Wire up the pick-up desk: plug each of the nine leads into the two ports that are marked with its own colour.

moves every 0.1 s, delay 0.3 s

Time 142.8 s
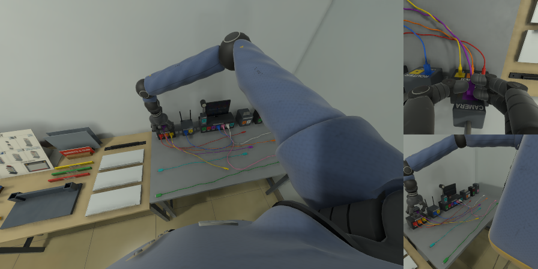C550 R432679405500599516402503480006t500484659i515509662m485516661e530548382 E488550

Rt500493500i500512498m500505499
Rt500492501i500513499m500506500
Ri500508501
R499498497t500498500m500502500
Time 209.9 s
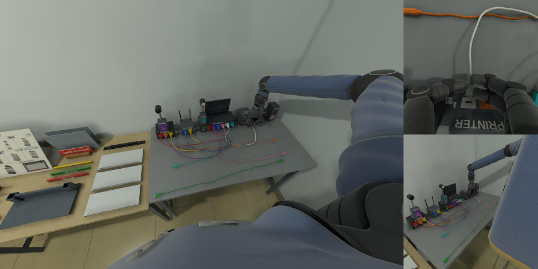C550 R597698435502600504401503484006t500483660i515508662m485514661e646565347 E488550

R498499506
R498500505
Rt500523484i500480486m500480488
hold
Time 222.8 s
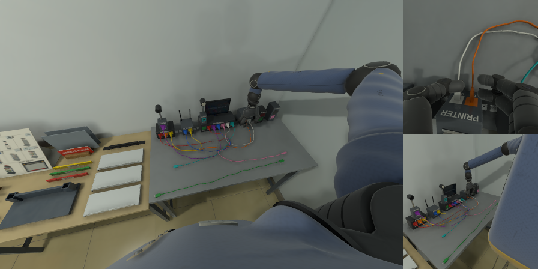C550 R591690427512599501402512482024t500476658i515522660m485524660e641560351 E488550

R542499459501533502500e537503457
R543499459501534502500e536501454
R544499458502534502500
R544500458502533501500
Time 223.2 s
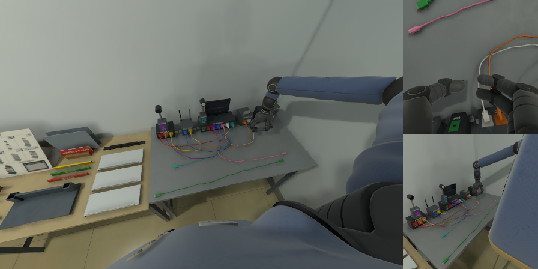C550 R607689409507600499402507520022t500477658i515522660m485521660e659560334 E488550

R544501458502533501500
R541506460502532501500
R538512463502531500500
R531516469502528500500
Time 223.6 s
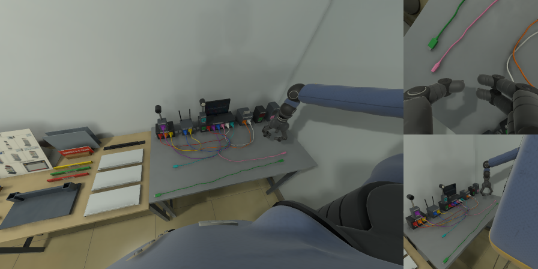C550 R625689392504600499423504564022t500477658i515522660m485521660e674560313 E488550

R525518476502524500500
R517515483501516500500
R510510489501510500500
R503504495501505500500
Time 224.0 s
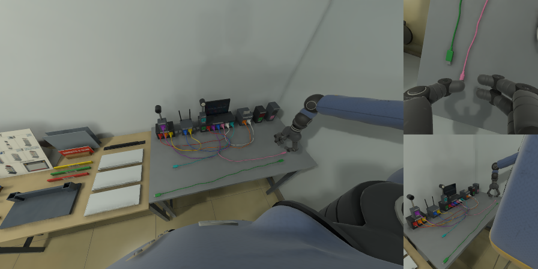C550 R640695379503600501457501590022t500477658i515522660m485521660e683560295 E488550

hold
hold
hold
hold
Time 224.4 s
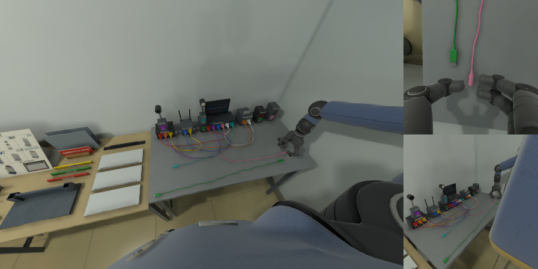C550 R644700375503600501470500595022t500477658i515522660m485521660e685560290 E488550

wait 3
R497509500499501499500
R496520500498501499500
R496524500498501499500
R498520499t500503500i500495500m500496500
R499513499m500495500
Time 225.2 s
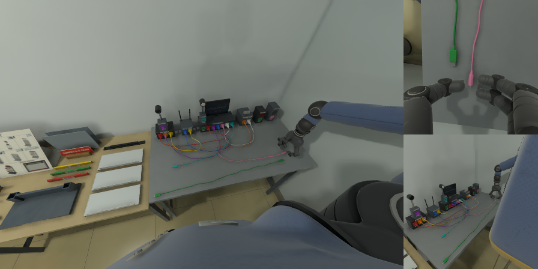C550 R644701375503600501470500595022t500477658i515522660m485521660e684561291 E488550

R499507498500500500500t500504500i500494500m500495500
R499502499t500503500i500495500m500495500
Rt500503500i500496501m500495500
R500501498t500503500i500496501m500495500
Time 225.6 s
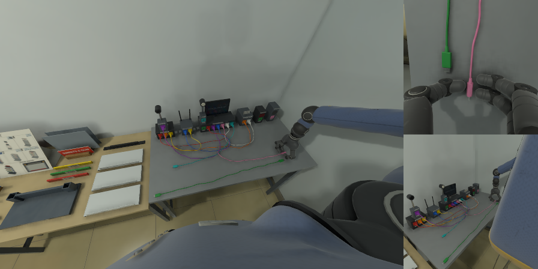C550 R643710375504600499471502596017t500479658i515519660m485519660e682563296 E488550

Rt500504500i500496501m500495500
Rt500499500i500496501m500499500
Ri500496501m500501500
Rt500503498i500498499m500497498
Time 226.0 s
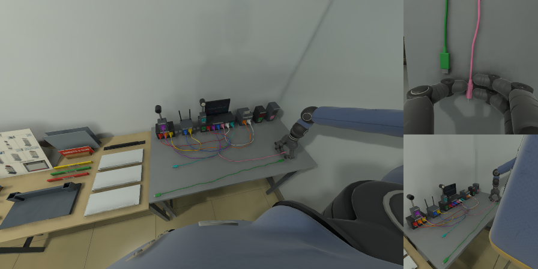C550 R643711376504600499471502596009t500483659i515514659m485513660e682564297 E488550

Rt500512493i500493496m500490495
Rt500519489i500488493m500485492
R500499498t500520488i500486492m500483491
R500495498
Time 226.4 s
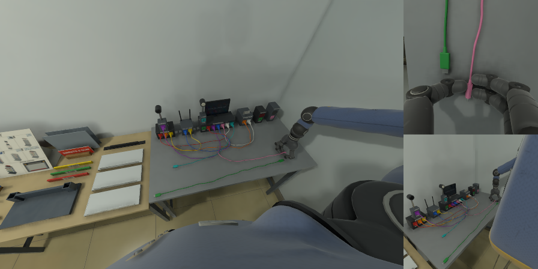C550 R643711376504600499471502596006t500482658i515510659m485512660e682564297 E488550

R500488499500498500500
R500474503500490500500t500519488i500485492m500483491
R501463510500481500500
R502459520500472500500e501489501
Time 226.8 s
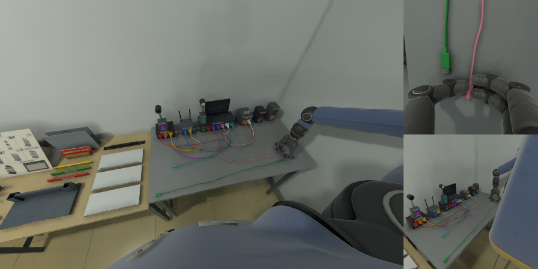C550 R643711375504600499471503596002t500486657i515510658m485511659e682564297 E488550

R504465530500467500500
R507474541500463501500
R508485548500462501500t500520487i500484491m500482490
R509495552500463500500
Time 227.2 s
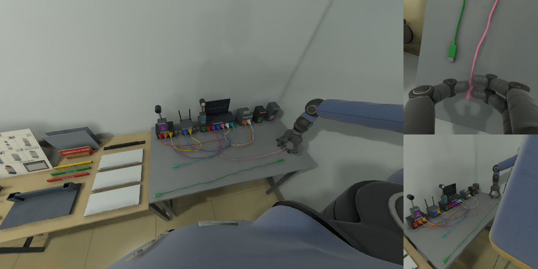C550 R643699380504600500450502586002t500486658i515510659m485511660e683560295 E488550

R509497555500463500500
R509497556501463500500e477502542
R509497556501463500500e473500545
R508498556501463500500
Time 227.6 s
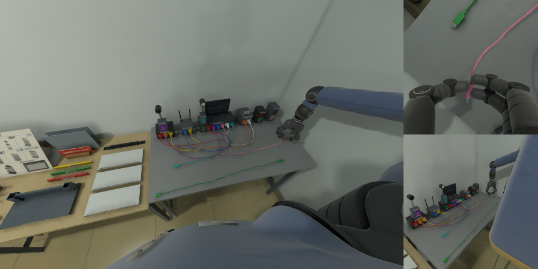C550 R647692399502600502413501549001t500487658i515510659m485511660e679560304 E488550

R506501553501466500500
R504506544501475500500
R501508537501485499500
R497510530501494499500
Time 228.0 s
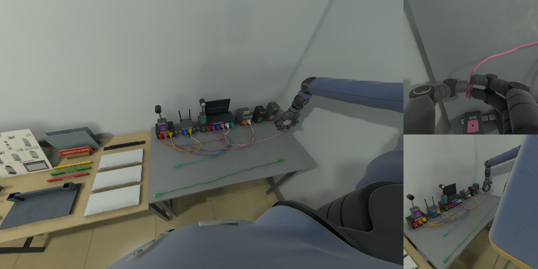C550 R651692422500600502400500497001t500487658i515510659m485511660e668560322 E488550

R495510524
R496508515
R498504509
R499501503
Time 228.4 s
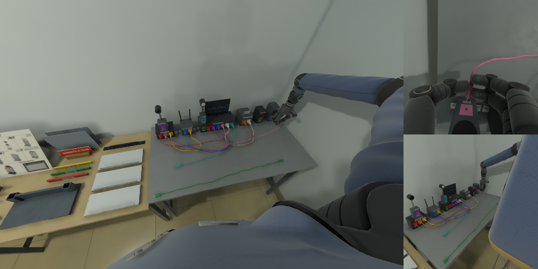C550 R652695439499600502404499472001t500487658i515510659m485511660e656563337 E488550

hold
R499498498
hold
hold
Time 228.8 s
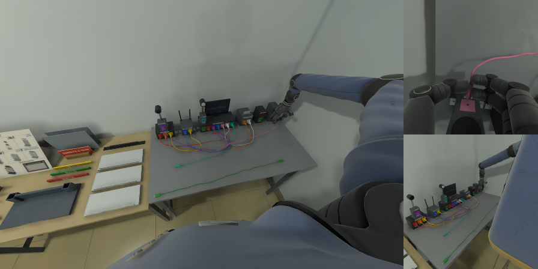C550 R651699444499600502404500473001t500487658i515510659m485511660e652566341 E488550

hold
R500498498
hold
hold
hold
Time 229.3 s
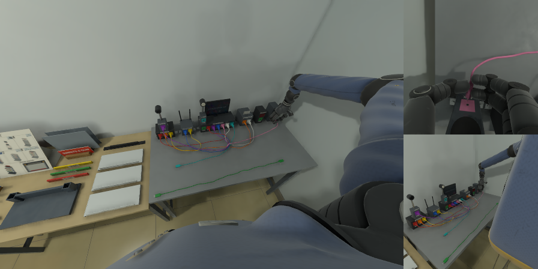C550 R651699444499600503404500473001t500487658i515510659m485511660e652566341 E488550

R498498501499498499500
R497499504498496499500
R496499506498497499500t500519487i500484491
R497499506t500516490i500487493m500485492e482504517
R499499505t500514491i500488494m500486493
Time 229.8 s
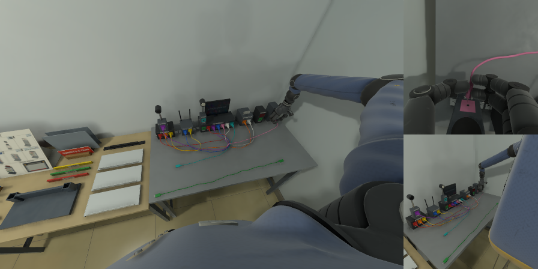C550 R651699444499600502404500472001t500487658i515510659m485511660e651566342 E488550

R498497505
R498497504
R498498505t500517489i500486492m500484490
R498498507t500519487i500485491m500482489
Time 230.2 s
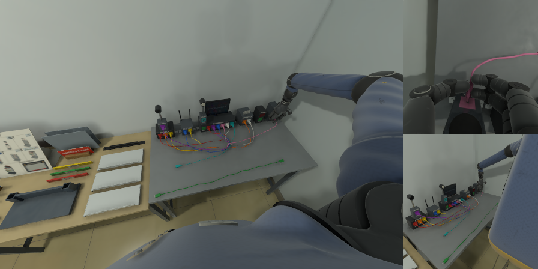C550 R651699447500600500405500469002t500486658i515510660m485511661e647565346 E488550

R498498507t500520486i500483490m500480488
R497498508t500520486m500480488
R496497508
R497498506500500500500
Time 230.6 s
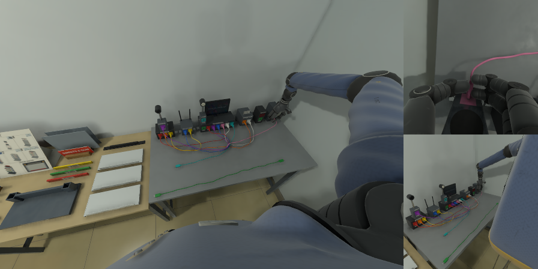C550 R650699449500600500405500469001t500487658i515510660m485511661e644566348 E488550

R498497505
hold
hold
hold
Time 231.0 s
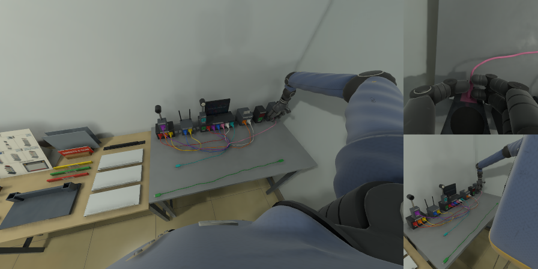C550 R650699451500600500405500469001t500487658i515510660m485511661e642567350 E488550

hold
hold
R498497502t500519487i500484490m500481489
R498497499t500510492i500493494m500490493
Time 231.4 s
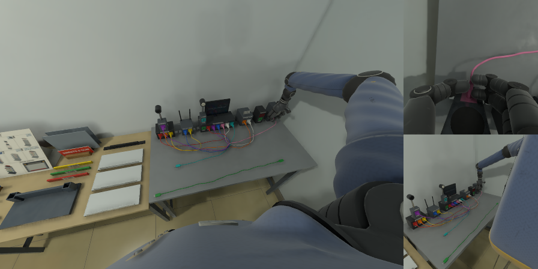C550 R650699451500600500405500469001t500487658i515510660m485511661e642567351 E488550

Rt500497498i500505499m500503498
R499497499t500491500i500511500m500510499
Rt500490501i500512501m500511500
Rt500491501
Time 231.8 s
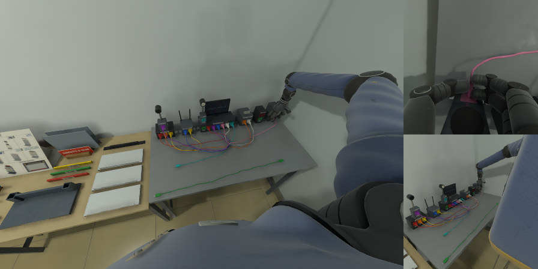C550 R650699450500600500405500469001t500487659i515510660m485511661e643567350 E488550

Rt500497500i500504500m500503500
hold
Ri500499500
Rt500501501
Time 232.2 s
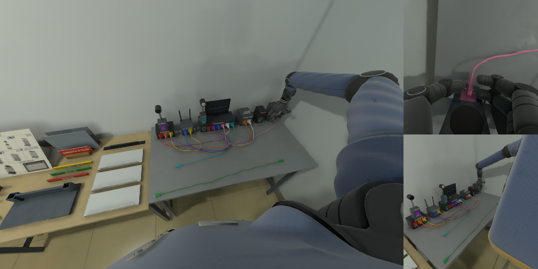C550 R650699450500600500405500469021t500477658i515521660m485521660e643566349 E488550

hold
R499495498
R500490496
R502483486
R504477473
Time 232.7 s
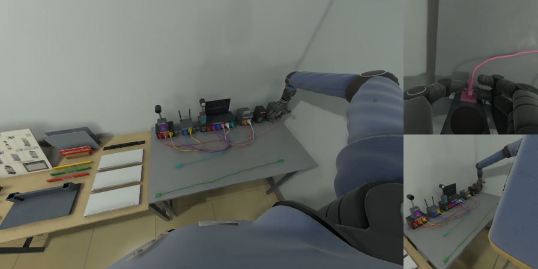C550 R650699450500600500405500469022t500477659i515521660m485522660e643566349 E488550

R504478459500504500500
R501482450500510501500
R494489441500520501500e539494456
R487495437500529501500e536497455
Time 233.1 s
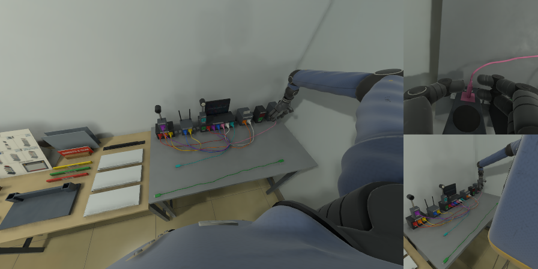C550 R651693445501600501405501469022t500477659i515521660m485522660e650562343 E488550

R483498436500533500500
R483500437500535500500
R483500437500536501500
R483500436500537501500
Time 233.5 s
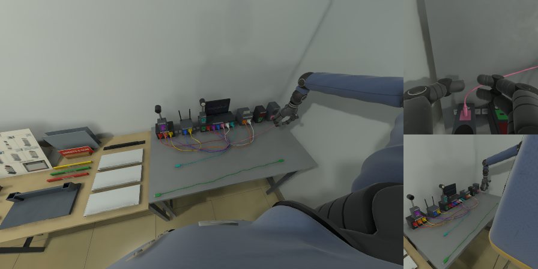C550 R649688423501600502400501495022t500477659i515521660m485522660e668558323 E488550

R483500435500536501500
R482501435500536500500
R483505438500536500500
R484510441500535500500
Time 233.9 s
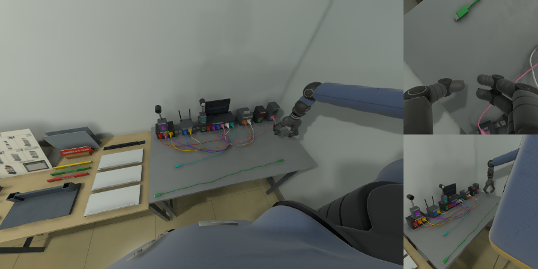C550 R642689398502600503410500544022t500477659i515521660m485522660e679559303 E488550

R486516450500531501500
R489520459499527501500
R492518471499520500500
R495512482500513500500
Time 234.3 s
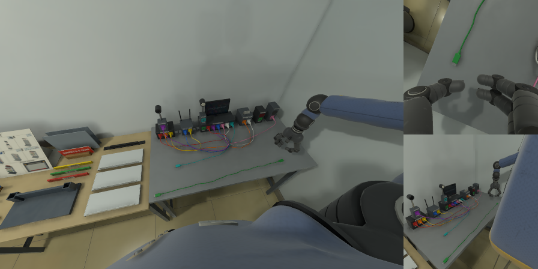C550 R635691373504600503443500582022t500477659i515521660m485522660e686559288 E488550

R497505491
R498501495500502501500
hold
hold
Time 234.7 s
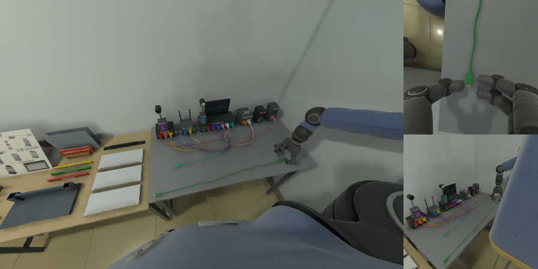C550 R632699360504600501471500596022t500477659i515521660m485522660e687559285 E488550

hold
hold
R499498500
hold
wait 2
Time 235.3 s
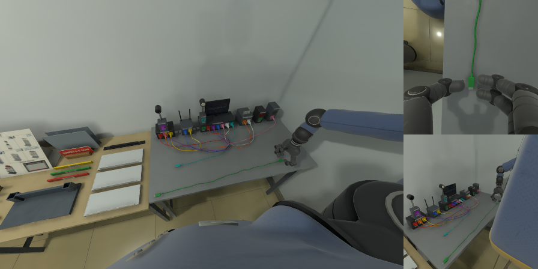C550 R632700359503600501473500596022t500477659i515521660m485522660e687559284 E488550

R500510500499500499500
R501520501498500499500
R501524502498500499500
R501520501t500504500i500496500m500496500e495504515
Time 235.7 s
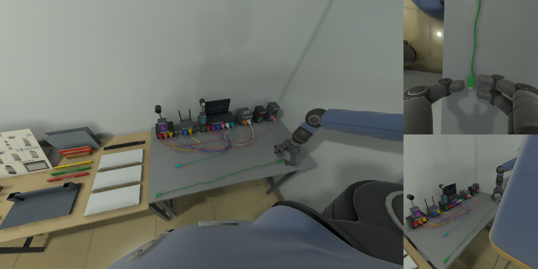C550 R632700359503600501473500596022t500477659i515521660m485522660e687559284 E488550

R500514499t500505500i500495500m500495500
R500507499500500500500i500495500
R499502498t500504500i500495500m500495500
Rt500498500i500496501m500500501
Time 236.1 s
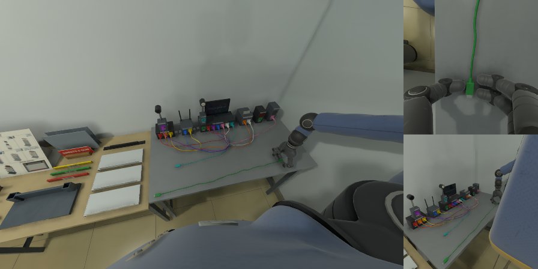C550 R632709360504600498473503596018t500479659i515520660m485520660e685562290 E488550

Ri500496501m500501500
Ri500496501m500501500
Ri500496501
Ri500496501
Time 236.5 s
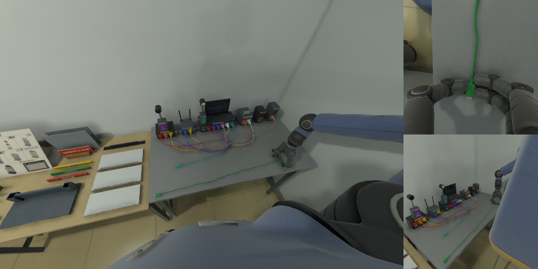C550 R632710360504600498473503596012t500481659i515514659m485517660e684562292 E488550

Rt500501500i500501501
Rt500508496i500497498m500494497
Rt500516491i500491495m500488494
Rt500521487i500485491m500483491
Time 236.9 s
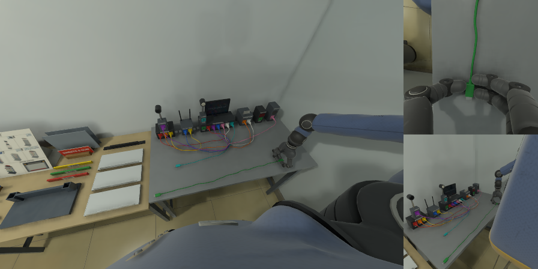C550 R632710360504600498473502596011t500480659i515510659m485517660e684562292 E488550

Ri500485492
hold
Rt500519488
R500497498i500485492m500483492
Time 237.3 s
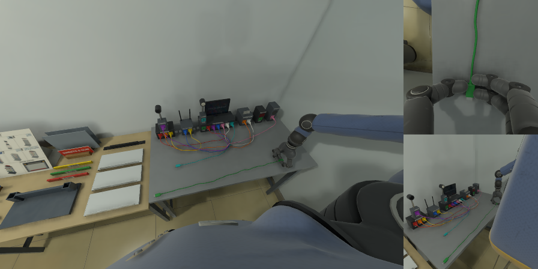C550 R632711360504600498473503596007t500483657i515510658m485516659e684562292 E488550

R500492499
R499481502500495500500
R497470506500488500500
R497462514500481500500t500520487i500484491m500482491
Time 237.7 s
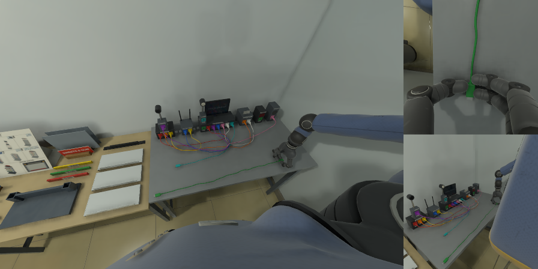C550 R633710360504600498473503596007t500484658i515510659m485516659e684562292 E488550

R497461522500475500500
R496470534500471500500
R495482544500468500500
R494492554500467500500e484501539
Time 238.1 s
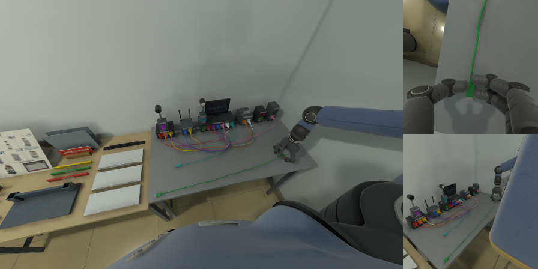C550 R632698364504600500454502589007t500484658i515510659m485516660e685560289 E488550

R493496559500466500500e480502544
R493497560500467499500e478500545
R494497559501467499500
R494497559501467500500
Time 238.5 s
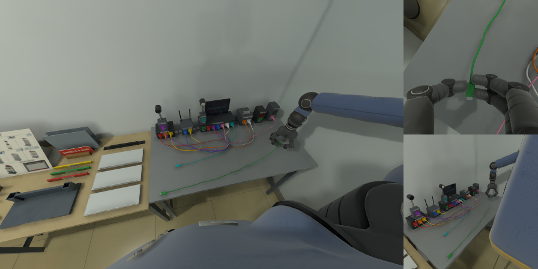C550 R630692384503600501419502559007t500484658i515510659m485516660e682559299 E488550

R494498558501467500500
R493500559501467500500e468501546
R493502558501469500500
R493505549501478500500
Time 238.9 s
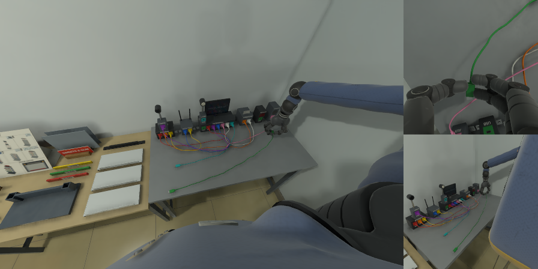C550 R628691409502600502401502515007t500484658i515510659m485516660e672559316 E488550

R494510536501489499500
R495510526
R495510521
R497507514
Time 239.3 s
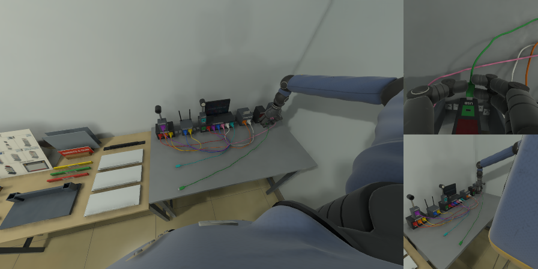C550 R626694431500600503402501478007t500484658i515510659m485516660e659561334 E488550

R497505508
R499501503
hold
hold
